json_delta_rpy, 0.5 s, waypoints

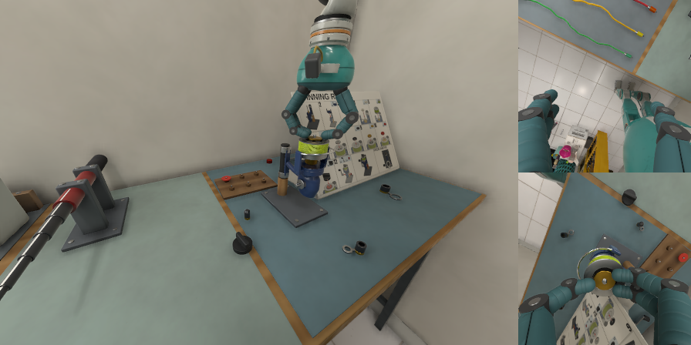R 327 -381 184, 1 0 -100, 96 28 1, 20, tips 0 -20 130, 12 17 131, -12 17 131. L 290 343 337, 1 0 -100, 10 -100 0, 126, tips 0 75 145, 12 -74 147, -12 -74 147. Base. Head -46 26. Camera 172 -66 271, 63 -65 -43, -72 -70 0

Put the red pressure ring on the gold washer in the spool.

{"right": {"position": {"x": 0.0, "y": 0.0, "z": 0.1}, "grip": 0.29, "thumb": {"thumb_x": 0.0, "thumb_y": -6.6, "thumb_z": 0.0}, "index": {"index_x": 0.0, "index_y": 9.2, "index_z": 0.0}, "middle": {"middle_x": 0.0, "middle_y": 9.2, "middle_z": 0.0}}}
